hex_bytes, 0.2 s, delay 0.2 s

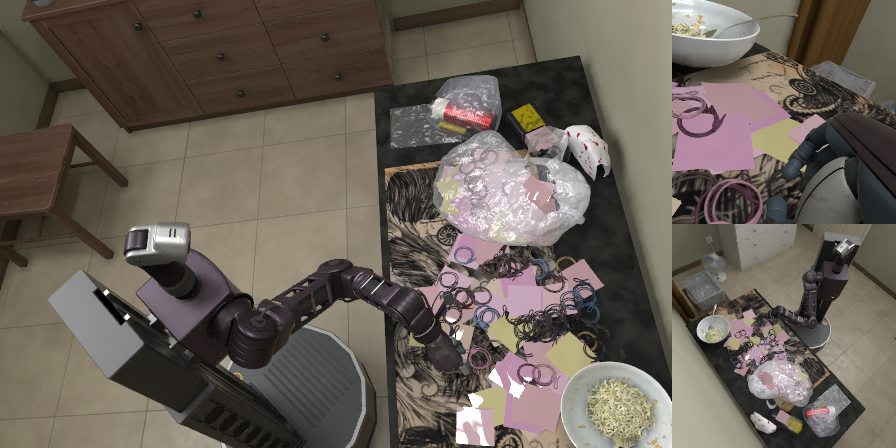R -18 1326 397, 41 91 10, 26 -1 -97, 8, tips 15 25 91, 15 54 92, 5 37 62, -8 33 55, -18 32 50. Camera 1375, -20 84 50, 97 23 0

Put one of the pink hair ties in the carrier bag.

7F582D8C97B57EE8AEE7B800800800800800800800800800800800800800800800
